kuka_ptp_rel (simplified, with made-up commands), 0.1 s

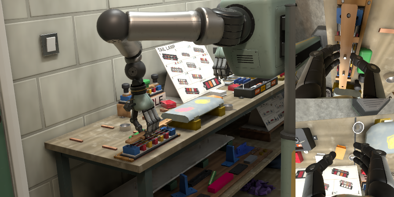R joints 121 76 -122 121 -83 4 43, 410 -405 157, 1 0 -100, 0 100 0, 45, tips 0 -32 145, 23 31 146, 0 30 146, -23 30 147. L joints 103 56 -121 124 -69 0 -25, 391 265 73, -9 -4 -100, 100 -1 -9, 23, tips 0 22 145, 23 -19 147, 0 -19 147, -23 -18 146. Torso joints 789. Base. Camera -564 1457 585, 60 -76 -25, -80 -60 -6

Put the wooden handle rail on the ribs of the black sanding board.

R: GRIP(45.0)
L: PTP_REL {A1 -0.32, A2 0.02, A3 -0.11, A4 -0.24, A5 0.22, A6 -0.26, A7 -0.28}
L: GRIP(7.9)
